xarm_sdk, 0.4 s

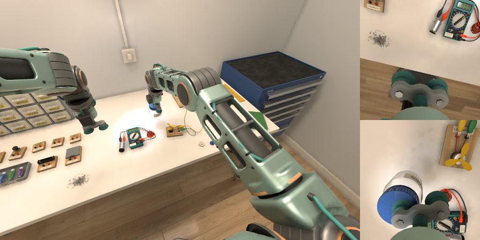R 748 -152 885, 12 2 -99, -98 -16 -12, 0. L 569 106 1011, 0 0 -100, 0 -100 0, 40. Camera 126 -31 1410, 66 -27 -70, -38 -93 0
right.set_servo_cartesian([747.9, -152.5, 885.0, -173.2, 0.1, -80.7])
right.set_gripper_position(0)
left.set_servo_cartesian([569.3, 106.0, 1011.4, -180.0, 0.1, 0.0])
left.set_gripper_position(850)

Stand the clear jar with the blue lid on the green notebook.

right.set_servo_cartesian([731.7, -189.5, 912.8, -175.0, -0.1, -80.7])
left.set_servo_cartesian([569.0, 106.1, 1011.6, -180.0, 0.0, 0.0])
